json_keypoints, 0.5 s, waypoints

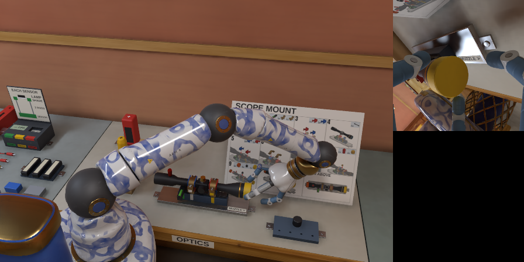R 382 -351 78, 3 70 -71, -87 -33 -36, 74, tips 0 -45 147, 38 22 146, -39 23 147. Base. Camera -491 -384 915, 80 19 -57, 22 -98 -3
{"arm": {"points": [379.3, -435.2, 164.1, 423.5, -335.7, 95.2, 341.5, -366.9, 61.5], "thumb": [0.0, -45.0, 146.6], "index": [38.5, 22.2, 146.4], "middle": [-39.3, 22.8, 146.9]}, "base": [0.0, 0.0, 0.000]}

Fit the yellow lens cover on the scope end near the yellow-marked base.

{"arm": {"points": [380.4, -405.0, 199.0, 424.4, -305.4, 130.2, 342.6, -336.6, 96.6], "thumb": [0.0, -45.0, 146.7], "index": [38.7, 22.5, 146.5], "middle": [-39.2, 22.7, 146.9]}, "base": [0.2, -0.1, 0.000]}
